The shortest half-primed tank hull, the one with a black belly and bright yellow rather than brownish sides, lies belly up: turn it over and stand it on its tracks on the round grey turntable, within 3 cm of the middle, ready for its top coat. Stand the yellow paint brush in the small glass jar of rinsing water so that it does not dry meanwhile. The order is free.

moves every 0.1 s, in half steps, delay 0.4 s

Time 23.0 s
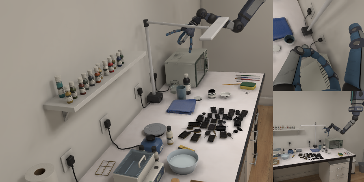C524 R551660794431572494491500600000t500493632i602500638m500506631r398500638e655644803

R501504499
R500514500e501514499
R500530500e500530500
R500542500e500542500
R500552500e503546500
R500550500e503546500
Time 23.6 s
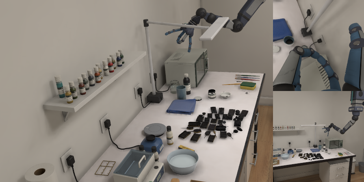C524 R551659793431572493490500600000t500493632i602500638m500506631r398500638e654643803

R501544501e501544501
R500540500e500542500
R500542500e500542500
R500542500e500542500
R500534500e497540500
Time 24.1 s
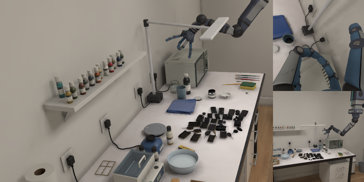C524 R551672793431572493490500600000t500493632i602500638m500506631r398500638e654656803

R500520500e496530498
hold
hold
hold
hold
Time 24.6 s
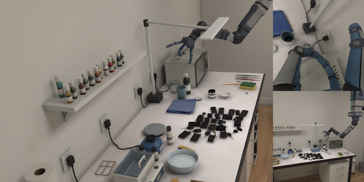C524 R551682793431572493490500600000t500493632i602500638m500506631r398500638e654665803

hold
R511506500499500499500t500501499i501500499m500499500r499500499
R526512498499500496500t500497500i505500497m500504501r495500497
R547522498499500493500t500492500i510500493m500509501r490500493
R564526496499500493500t500491500i511500492m500511501r489500492
R581532496498502491500
